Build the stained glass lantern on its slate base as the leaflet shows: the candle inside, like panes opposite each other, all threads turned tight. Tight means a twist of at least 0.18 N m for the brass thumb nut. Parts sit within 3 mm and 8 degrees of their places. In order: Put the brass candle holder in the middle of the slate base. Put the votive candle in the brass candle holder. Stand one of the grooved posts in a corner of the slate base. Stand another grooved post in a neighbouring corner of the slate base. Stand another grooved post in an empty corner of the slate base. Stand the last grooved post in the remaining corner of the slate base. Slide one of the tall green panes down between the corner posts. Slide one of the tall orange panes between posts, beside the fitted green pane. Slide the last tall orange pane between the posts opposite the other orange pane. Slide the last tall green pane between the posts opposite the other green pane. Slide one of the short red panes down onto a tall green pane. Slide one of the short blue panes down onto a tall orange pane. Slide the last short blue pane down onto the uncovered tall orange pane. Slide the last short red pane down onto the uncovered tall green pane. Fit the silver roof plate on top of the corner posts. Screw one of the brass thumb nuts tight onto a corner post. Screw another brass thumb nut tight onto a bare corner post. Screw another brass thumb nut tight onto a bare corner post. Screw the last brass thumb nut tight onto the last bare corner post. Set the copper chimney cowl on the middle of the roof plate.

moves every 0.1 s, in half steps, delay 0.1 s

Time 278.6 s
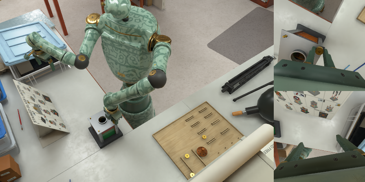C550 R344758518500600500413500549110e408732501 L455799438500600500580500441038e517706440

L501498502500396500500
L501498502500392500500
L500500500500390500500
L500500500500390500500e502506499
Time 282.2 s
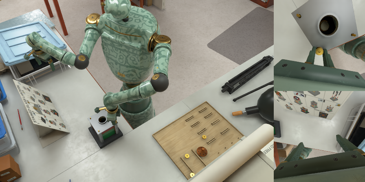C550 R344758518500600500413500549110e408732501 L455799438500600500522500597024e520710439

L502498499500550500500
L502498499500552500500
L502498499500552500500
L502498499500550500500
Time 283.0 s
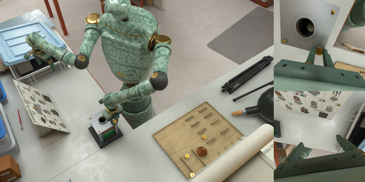C550 R344758518500600500413500549110e408732501 L455799438499600500584501555024e519708439

L502498499500524500500
L500500500500498500500
hold
hold
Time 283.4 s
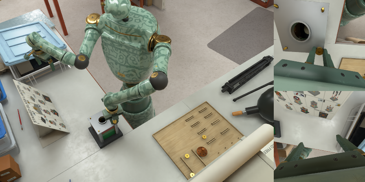C550 R344758518500600500413500549110e408732501 L455799438499600500589501546024e519708439

hold
hold
L500500500500518500500
L500500500500534500500
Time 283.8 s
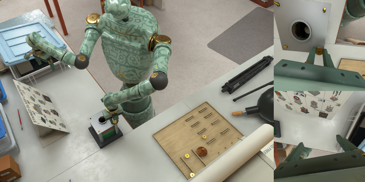C550 R344758518500600500413500549110e408732501 L455799438499600500591501542024e519708439

L500500500500528500500
hold
hold
L500500500500502500516
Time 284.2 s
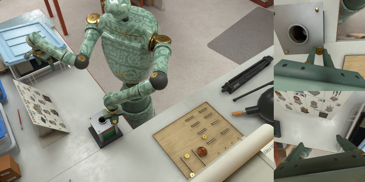C550 R344758518500600500413500549110e408732501 L455799438499600500595501531024e518708439

hold
hold
L501498502
hold
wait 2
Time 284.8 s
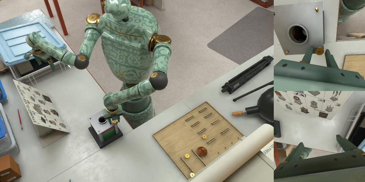C550 R344758518500600500413500549110e408732501 L455799438499600500595501531040e518708439

hold
hold
L501500502
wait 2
L501498502
hold
L501496502
L501480502
L506462501500498500500
L531450499500482500500
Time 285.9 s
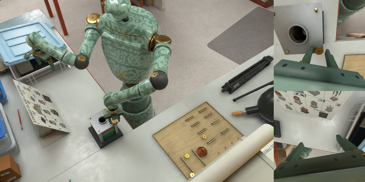C550 R344758518500600500413500549110e408732501 L455796438499600500595501531040e520705440

L558448497500464500500
L589474496500446500500
L608506496500434500500
L618522496502428499500e613524511
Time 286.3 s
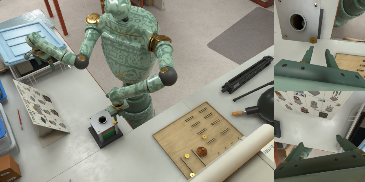C550 R344758518500600500413500549110e408732501 L470789437499600499581501558040e538702441

L619526498502428499500e619540524
L619526498502428499500e621548534
L619526495499428498500e615542546
L618526496501428497500e610542557
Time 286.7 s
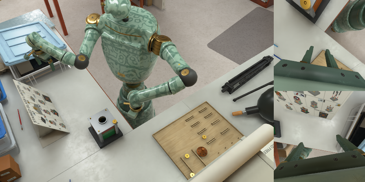C550 R344758518500600500413500549110e408732501 L495794436499600500540501592040e564711448

L618524496502426499500e602538567
L620526497502426499500e591530572
L616524494499428498500
L616524494499430498500
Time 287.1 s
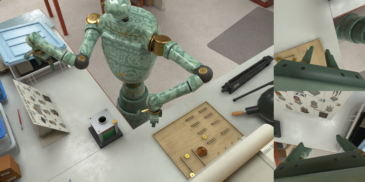C550 R344758518500600500413500549110e408731501 L520799434499600500486500599040e585718463

L618526496499430498500
L618526496499428498500
L616524494502428499500
L616524494502428499500
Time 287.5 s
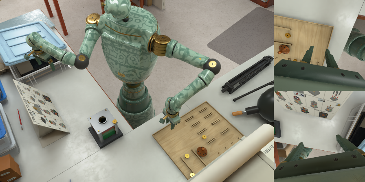C550 R344758518500600500413500549110e408731501 L546805433499600500437500578040e596720479

L615524496499428498500
L616524497499430498500
L618524496499430498500
L616524494499428498500
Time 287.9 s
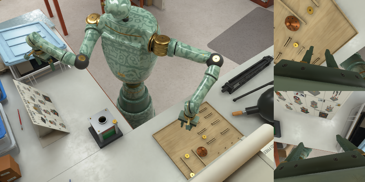C550 R344758518500600500413500549110e408732501 L571810432499600500406499534040e601721489

L612524495500430500500
L600526496500440500500
L582528496499450498500e497498488
L547528498499470498500e493492478
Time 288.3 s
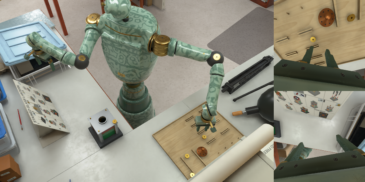C550 R344758518500600500413500549110e408732501 L594816430499600500401499486040e601721490

L519526499501490497500e491492475
L504520499e492494481
L500512500e496496486
L498506501e497496492
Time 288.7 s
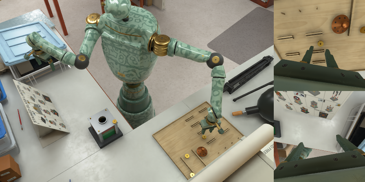C550 R344758518500600500413500549110e408732501 L598822430500600500403500477040e599720486

Le499496496
hold
hold
hold
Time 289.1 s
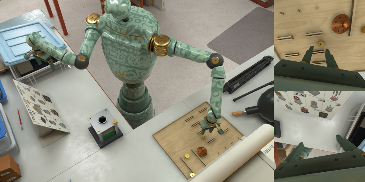C550 R344758518500600500413500549110e408732501 L598822430500600500403500477040e599720485

L498514497498500501497
L497530495
L497544492500502500500
L498552494500502500500
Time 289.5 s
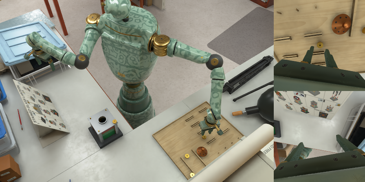C550 R344758518500600500413500549110e408732501 L597827429499600499403499477037e597721480

L498546497
L498532501
L499516503
hold
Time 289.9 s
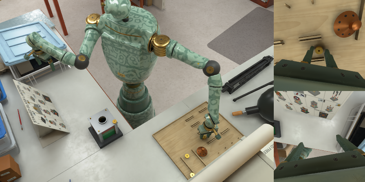C550 R344758518500600500413500549110e408732501 L597836429499600500402499478037e592723473

L500500500
hold
hold
L500498500500500500463
hold
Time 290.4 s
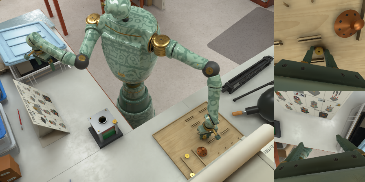C550 R344758518500600500413500549110e408732501 L597836429499600499402499478035e592723473

hold
L501500502
hold
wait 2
L496478501
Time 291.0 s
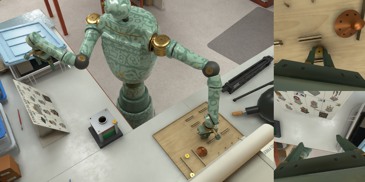C550 R344758518500600500413500549110e408732501 L597836429499600499402499478025e592723473

L486458500500498500500
L451450499500488500500
L414452497501478502500
L387454493501472502500
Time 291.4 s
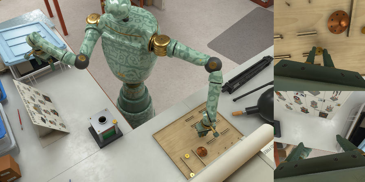C550 R344757518499600500413500549110e408732501 L587826428499600499405499470025e597721480

L373458493500468500500
L369462494500468500500
L369462494501468502500
L369462494501466502500
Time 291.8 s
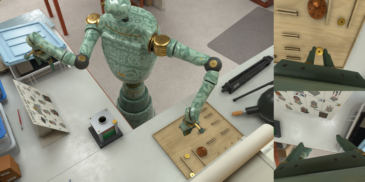C550 R344758518499600500413500549110e408732501 L560818427499600499414499448025e594720476

L370462493501466502500
L370462493501468502500
L369462494500468500500
L369462494500468500500
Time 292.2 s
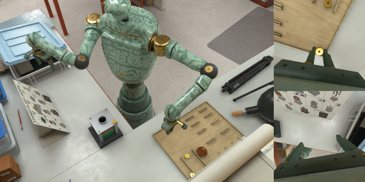C550 R344758518499600500413500549110e408732501 L532809426500600499430499429025e585721463

L369462494501466502500
L370462493501466502500
L371462495500468500500
L369460494500468500500
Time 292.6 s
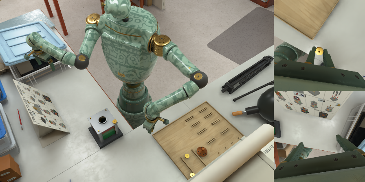C550 R344758518499600500413500549110e408732501 L503801425500600499449499414025e567722449

L370460493501468502500
L370460493501468502500
L371462495498468501500
L371462495498468501500
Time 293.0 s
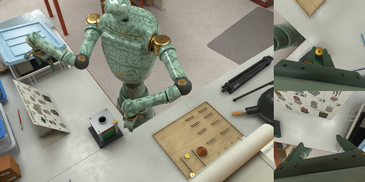C550 R344758518499600500413500549110e408732501 L475793423500600500472500404025e544722440

L370460493498468501500e379488485
L369460494500468500500e374484495
L371462495498468501500
L386468495498470501500
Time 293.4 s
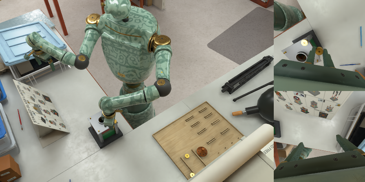C550 R344758518499600500413500549110e408732501 L447785422500600501496501400025e517720439

L405478494498476501500
L440500497498486501500
L474520498497494502500
L495522496
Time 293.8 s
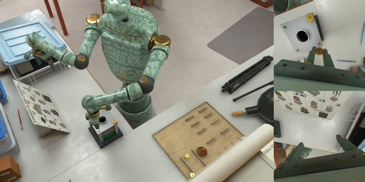C550 R344758518500600500413500549110e408732501 L432784422500600500508500400025e502720443

L502512496
L502506499500500500500
hold
hold
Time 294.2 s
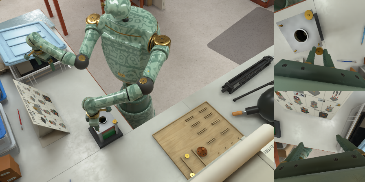C550 R344758518500600500413500549110e408732501 L432786422499600500508500400025e501722443

hold
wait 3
L502514503
L503528505
L502534503
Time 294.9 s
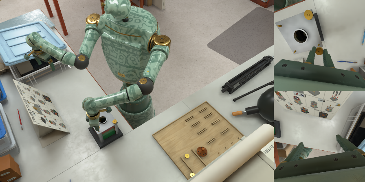C550 R344758518500600500413500549110e408732501 L433790422499600500508500400025e502723443

L501532502
L499526503
L501520504
L501510502
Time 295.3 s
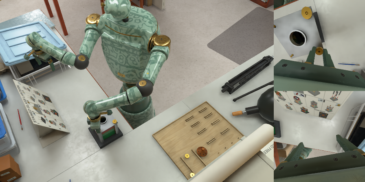C550 R344758518500600500413500549110e408732501 L433796422499600500508500400025e501727444

hold
hold
L500504500
L500510500500506500500
L501508502500532500500
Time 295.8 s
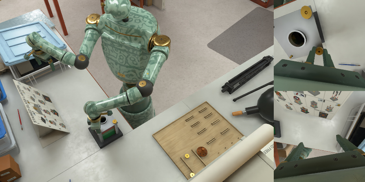C550 R344758518500600500413500549110e408732501 L433797422499600500508500400025e501728444

L500502500500562500500
L502500499500588500500
L502500499500604500500
L502500499500610500500
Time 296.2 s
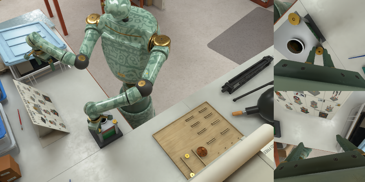C550 R344758518500600500413500549110e408732501 L433797422499600500458500409024e500726444

L500500500498610501500
L500500500497610499500
L500500500499610498500
L500500500500612500500
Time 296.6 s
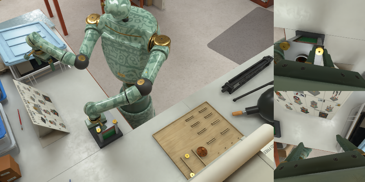C550 R344758518500600500413500549110e408732501 L432797422499600500405499469024e499724444

L500500500500612500500
L501500502500610500500
L501500502498610501500
L501500502498610501500
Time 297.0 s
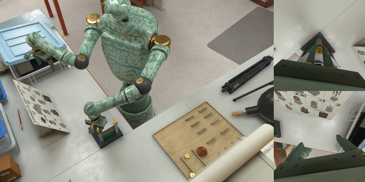C550 R344758518500600500413500549110e408732501 L432797422499600500413499550024e499722444

L501500502500610500500
L501500502499610498500
L501500502499610498500
L503500501499610498500
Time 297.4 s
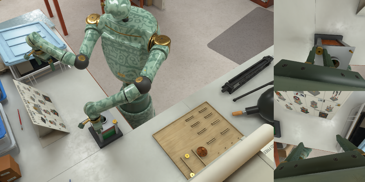C550 R344758518500600500413500549110e408732501 L432798422499600500477499597024e498721444

L503500501500612500500
L503500501500610500500
L503500501497610499500
L503500501498612501500
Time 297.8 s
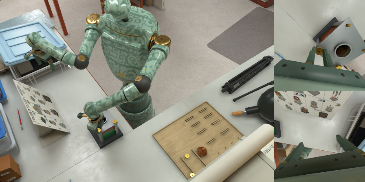C550 R344758518500600500413500549110e408732501 L432798422499600500557500582024e498719444

L503500501500610500500
L503500501500610500500
L503500501500610500500
L504500499499608498500
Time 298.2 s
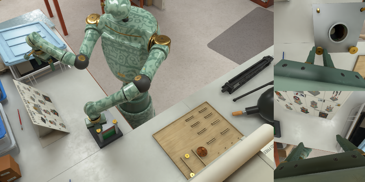C550 R344758518500600500413500549110e408732501 L432798423499600501599501514024e498718444

L504500499497600499500
L503500501500562500500
L503500501500522500500
hold
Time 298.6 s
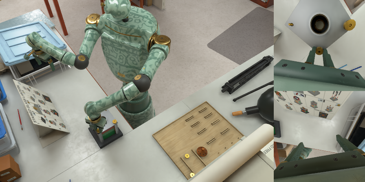C550 R344758518500600500413500549110e408732501 L432798423499600500591501458024e498718444

hold
L501498502500500500500
hold
hold
hold
L501498502500500500500
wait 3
L501498502500494500514
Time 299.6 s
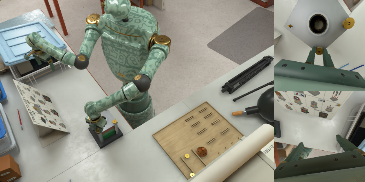C550 R344758518500600500413500549110e408732501 L432798423499600500590501456024e498718444

L503500501500466500500
L502500499500434500500
L502500499500410500500
L500500500500396500500
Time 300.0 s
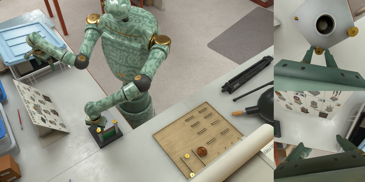C550 R344758518500600500413500549110e408732501 L433798422499600500600501498038e498718444

L501500502500390500500
L501498502500390500500
L500498500500390500500
L500498500500390500500
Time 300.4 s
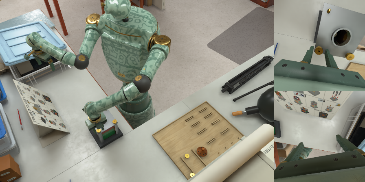C550 R344758518500600500413500549110e408732501 L433798422500600500569500572038e498719444

L500500500501390502500
L501500502501390502500
L501498502500390500500
L501498502500390500500
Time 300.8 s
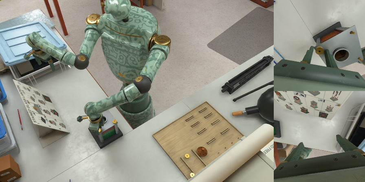C550 R344758518500600500413500549110e408732501 L433798422499600501494499600038e498720444

L500500500500390500500
L498500501500390500500
L498498501500390500500
L501498502500390500500
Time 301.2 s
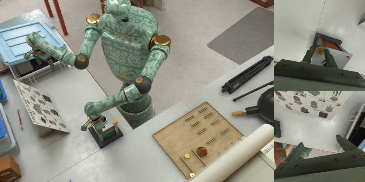C550 R344758518500600500413500549110e408732501 L432798422499600501422499563038e499722444

L501500502500390500500
L501500502500390500500
L500500500500390500500
L500498500500390500500
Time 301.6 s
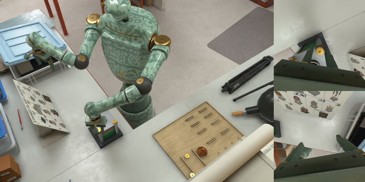C550 R344758518500600500413500549110e408732501 L432798422499600500401499486038e499723444

L503498501500390500500
L501498502500390500500
L501500502500388500500
L498500501500388500500
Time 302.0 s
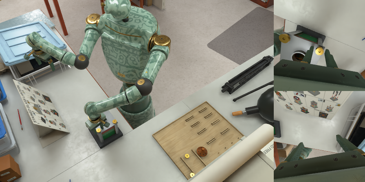C550 R344758518500600500413500549110e408732501 L433798422499600500444499417038e500725444

L500498500500392500500
L501498502500402500500
L501500502500438500500
hold
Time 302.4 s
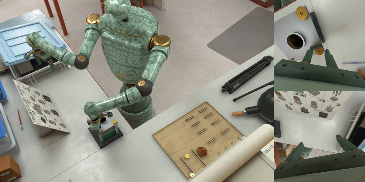C550 R344758518500600500413500549110e408732501 L433798422499600500507500400038e500727444

hold
L500498500501500502500
hold
L503500501500500500500
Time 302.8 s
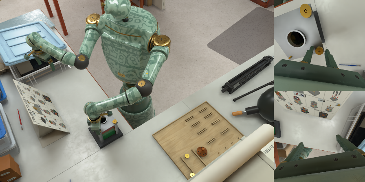C550 R344758518500600500413500549110e408732501 L432798422499600500509500400038e500727444

L501500502500506500462
L501498502500532500500
L500498500499564498500
L500498500499588498500
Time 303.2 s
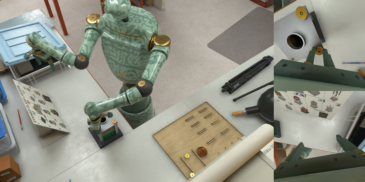C550 R344758518500600500413500549110e408732501 L433798422499600500485500401026e500727444

L500498500500604500500
L500498500498610501500
L501498502498610501500
L501498502500610500500
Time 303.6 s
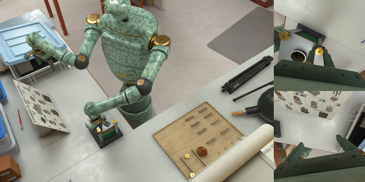C550 R344758518500600500413500549110e408732501 L432798422499600500419500442026e500724444

L501498502500610500500
L501498502498612501500
L501498502498610501500
L501498502500610500500
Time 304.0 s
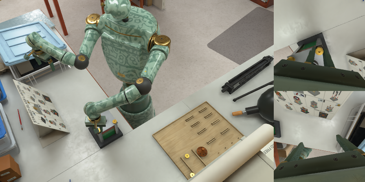C550 R344758518500600500413500549110e408732501 L432798422499600500402499521026e499723444

L501498502500610500500
L503498501500610500500
L503498501500612500500
L503498501500612500500
